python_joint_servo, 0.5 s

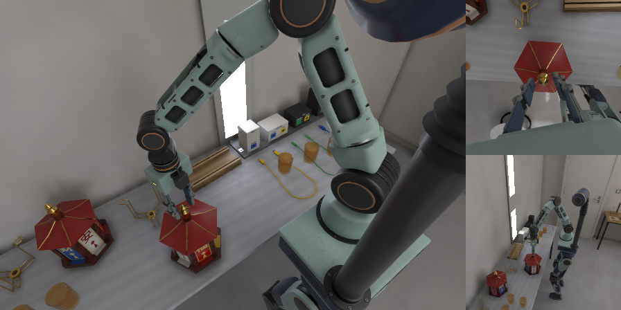R joints -18 26 36 113 -20 48 46, 327 325 265, 0 0 -100, 32 -95 0, 46. Torso joints 431. Base. Camera -113 389 873, 61 -34 -71, -54 -84 -7
arm.servo_j([-0.308, 0.457, 0.632, 1.965, -0.356, 0.832, 0.811])
arm.gripper.move(0.046)
torso.move(0.431)
base.move(0.000, 0.000, 0.000)

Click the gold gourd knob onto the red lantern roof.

arm.servo_j([-0.261, 0.350, 0.681, 1.893, -0.257, 0.989, 0.731])
